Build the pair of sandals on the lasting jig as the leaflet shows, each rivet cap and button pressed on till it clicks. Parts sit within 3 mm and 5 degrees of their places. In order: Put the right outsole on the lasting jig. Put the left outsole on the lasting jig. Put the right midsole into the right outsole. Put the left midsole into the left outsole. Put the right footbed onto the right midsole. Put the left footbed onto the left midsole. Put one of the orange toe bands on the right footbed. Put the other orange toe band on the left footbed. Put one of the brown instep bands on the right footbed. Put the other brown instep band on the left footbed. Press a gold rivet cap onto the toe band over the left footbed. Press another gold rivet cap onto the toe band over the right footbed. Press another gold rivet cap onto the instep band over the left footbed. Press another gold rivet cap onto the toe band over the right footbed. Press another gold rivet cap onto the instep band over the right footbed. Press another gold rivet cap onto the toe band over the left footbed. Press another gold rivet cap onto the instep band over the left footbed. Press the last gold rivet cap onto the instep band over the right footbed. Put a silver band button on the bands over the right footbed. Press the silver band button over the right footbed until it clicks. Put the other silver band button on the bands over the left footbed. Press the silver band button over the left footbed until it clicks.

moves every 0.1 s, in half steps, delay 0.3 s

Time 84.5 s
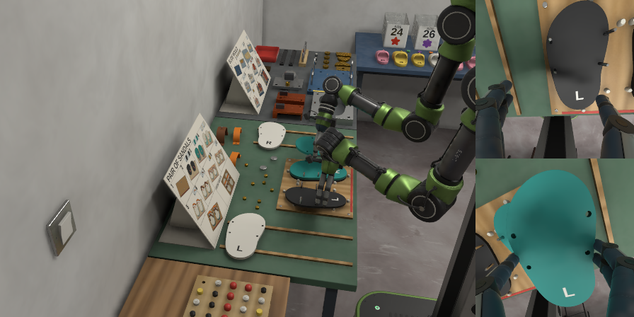C534 R583755654500600500548500588109t500437645i512564646m488564646e660708616 L577757588496600493532508594126t500574646i512428646m488427647e636708513

L485508521
hold
L498498502500498502500
hold
hold
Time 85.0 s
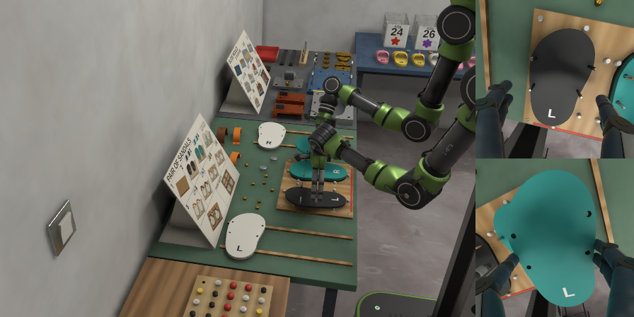C534 R583755654500600500548500588109t500437645i512564646m488564646e660708616 L571761599498600491508509599126t500574646i512428646m488427647e628705522

L500498498
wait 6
R501498496 L501500496
hold
hold
hold
L499526496502498498500
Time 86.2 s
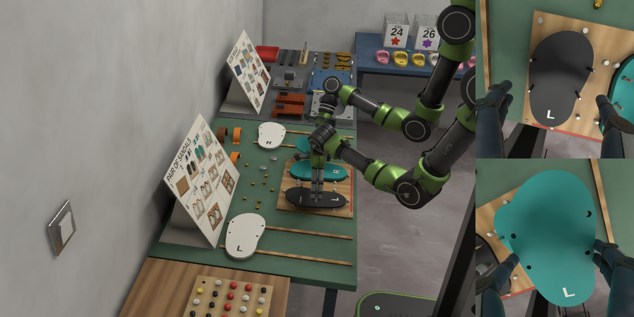C534 R583755654500600500548500588109t500437645i512564646m488564646e660708616 L570761599498600491507509599126t500574646i512428646m488427647e628704522

L499552496
L499568496
Ri500477502m500477502 L501564496
L501544496502500500500
hold
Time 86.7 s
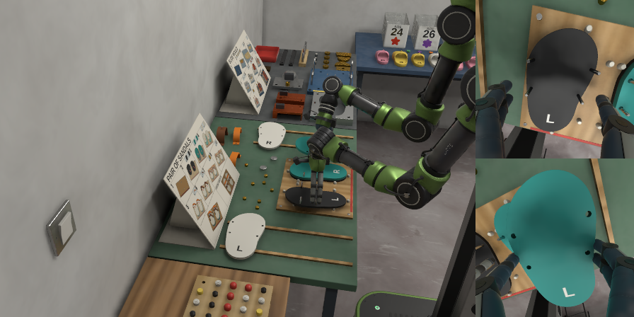C534 R583755653500600500548500588109t500437645i512564646m488564646e660708616 L570767599499600491507509599126t500574646i512428646m488427647e628704522

hold
hold
hold
hold
hold
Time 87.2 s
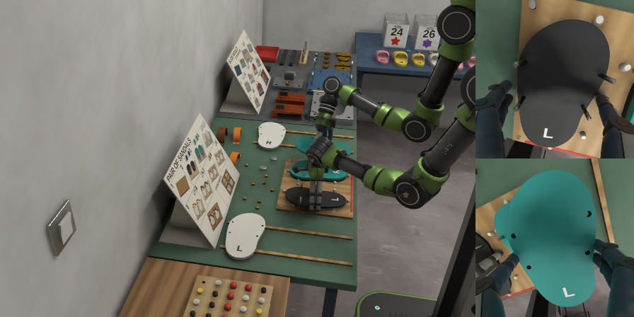C534 R583755653500600500548500588109t500437645i512564646m488564646e660708616 L570772599499600492507508599126t500574646i512428646m488427647e628704522

Lt500496500i500505500m500504500
hold
Lt500496500i500505500m500504500
Lt500496500i500505500m500504500
Lt500496500i500505500m500504500
Lt500496500i500505500
Lt500496500i500504500m500503500
Lt500501500i500499500m500503500
Li500499500m500503499
Lt500495501i500504501m500501500
Lt500483503i500512502m500508502
Lt500473503i500520502m500515503
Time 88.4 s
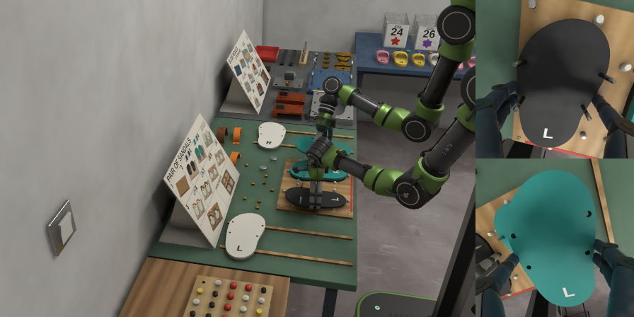C534 R583755653500600500548500588109t500437645i512564646m488564646e660708616 L570773599499600492507508599113t500567645i512437646m488436647e628704522

Lt500472502i500522502m500521503
Lt500473502i500523502
Li500524502
Lm500522503
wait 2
L502486502502502500500
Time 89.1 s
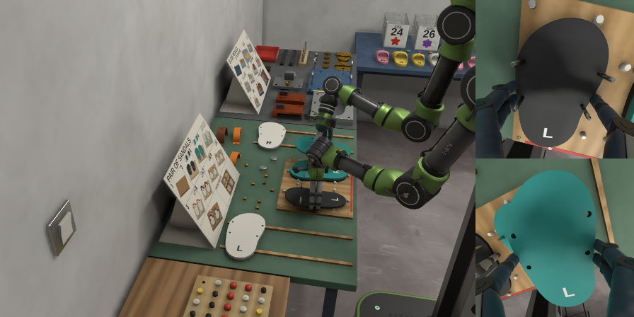C534 R583755653500600500548500588109t500437645i512564646m488564646e660708616 L570773599499600492507508599109t500563646i512437647m488437647e628704522

L503476508506504499500
L507474517512506498500
L510482521514508498500
L509490519512508498500
hold
L503496504
hold
